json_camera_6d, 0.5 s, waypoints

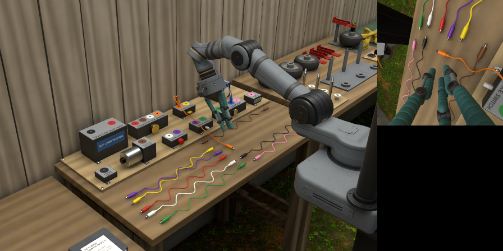R 149 2 1740, 37 92 11, -91 38 -16, 21. Base. Camera 937, 1 -87 -50
{"arm": {"position": [0.149, 0.002, 1.740], "rotation": [0.185, 0.039, -0.982, -0.910, 0.384, -0.156], "gripper": 0.021}, "base": [0.000, 0.000, 0.000]}

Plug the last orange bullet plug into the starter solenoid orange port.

{"arm": {"position": [0.154, 0.018, 1.742], "rotation": [0.166, 0.011, -0.986, -0.907, 0.395, -0.148], "gripper": 0.021}, "base": [0.000, 0.000, 0.000]}
